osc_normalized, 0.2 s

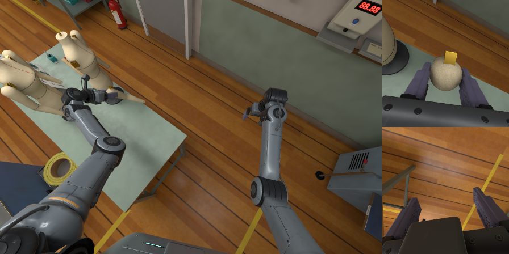R 596 -259 269, 0 0 -100, 0 -100 0, 94. L 605 552 265, 65 -22 -72, -19 -97 12, 49. Base. Camera 215 11 981, 36 7 -93, 19 -98 0

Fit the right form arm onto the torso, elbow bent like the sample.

[0.000, 0.000, 0.000, 0.000, 0.000, 0.000, -1.00, 0.111, 0.104, 0.160, 0.019, 0.145, 0.163, 0.15, 0.000, 0.000, 0.000]
